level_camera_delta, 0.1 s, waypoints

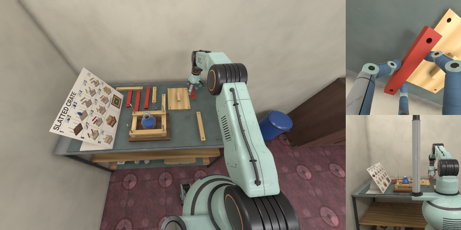R 147 660 649, 0 100 1, -100 0 -5, 58, tips 0 -13 145, 42 26 147, -42 26 147. Base. Camera 737, 0 84 54, 100 0 0

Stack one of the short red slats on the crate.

R473464463500499500485t500505498i500496500m500496500 B500501500
